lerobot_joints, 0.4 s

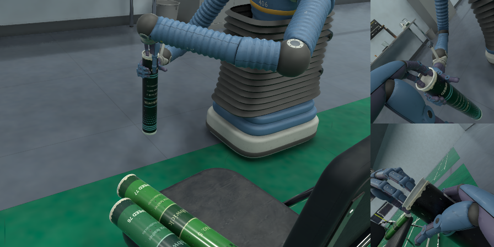R joints 34 34 -37 116 19 -9 108, 686 -7 500, 18 98 8, 98 -17 -5, 57, tips 10 8 145, 21 83 141, 6 77 141, -11 80 137. L joints 96 37 -76 96 119 -72 -64, 721 34 547, -14 -16 -98, 42 88 -21, 116, tips 14 12 141, 25 -110 140, 8 -129 140, -10 -98 135. Torso joints 51. Camera 1385 1251 1080, -49 -71 -50, -84 53 7
{"right_j1.pos": 34.5, "right_j2.pos": 33.8, "right_j3.pos": -36.8, "right_j4.pos": 116.5, "right_j5.pos": 19.3, "right_j6.pos": -8.7, "right_j7.pos": 108.1, "right_grip.pos": 49, "right_thumb_x.pos": 10.0, "right_thumb_y.pos": 8.3, "right_thumb_z.pos": 145.4, "right_index_x.pos": 20.8, "right_index_y.pos": 83.5, "right_index_z.pos": 140.7, "right_middle_x.pos": 5.8, "right_middle_y.pos": 76.7, "right_middle_z.pos": 140.9, "right_ring_x.pos": -10.7, "right_ring_y.pos": 80.4, "right_ring_z.pos": 136.8, "left_j1.pos": 95.7, "left_j2.pos": 36.9, "left_j3.pos": -75.6, "left_j4.pos": 96.3, "left_j5.pos": 119.3, "left_j6.pos": -72.0, "left_j7.pos": -63.9, "left_grip.pos": 100, "left_thumb_x.pos": 14.0, "left_thumb_y.pos": 12.1, "left_thumb_z.pos": 141.3, "left_index_x.pos": 24.9, "left_index_y.pos": -110.4, "left_index_z.pos": 139.9, "left_middle_x.pos": 7.5, "left_middle_y.pos": -128.9, "left_middle_z.pos": 139.8, "left_ring_x.pos": -10.0, "left_ring_y.pos": -97.6, "left_ring_z.pos": 134.7, "t1.pos": 51.3}

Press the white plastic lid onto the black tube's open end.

{"right_j1.pos": 34.9, "right_j2.pos": 34.0, "right_j3.pos": -37.1, "right_j4.pos": 116.7, "right_j5.pos": 19.1, "right_j6.pos": -9.3, "right_j7.pos": 107.8, "right_grip.pos": 36, "right_thumb_x.pos": 13.9, "right_thumb_y.pos": 32.2, "right_thumb_z.pos": 146.5, "right_index_x.pos": 21.1, "right_index_y.pos": 63.2, "right_index_z.pos": 138.0, "right_middle_x.pos": 5.9, "right_middle_y.pos": 73.4, "right_middle_z.pos": 140.2, "right_ring_x.pos": -10.9, "right_ring_y.pos": 75.9, "right_ring_z.pos": 136.2, "left_j1.pos": 97.2, "left_j2.pos": 37.1, "left_j3.pos": -76.4, "left_j4.pos": 97.1, "left_j5.pos": 118.8, "left_j6.pos": -72.2, "left_j7.pos": -62.4, "left_grip.pos": 92, "left_thumb_x.pos": 14.2, "left_thumb_y.pos": 12.2, "left_thumb_z.pos": 141.3, "left_index_x.pos": 20.9, "left_index_y.pos": -103.2, "left_index_z.pos": 144.4, "left_middle_x.pos": 3.4, "left_middle_y.pos": -115.0, "left_middle_z.pos": 145.2, "left_ring_x.pos": -10.2, "left_ring_y.pos": -93.6, "left_ring_z.pos": 138.7, "t1.pos": 50.9}
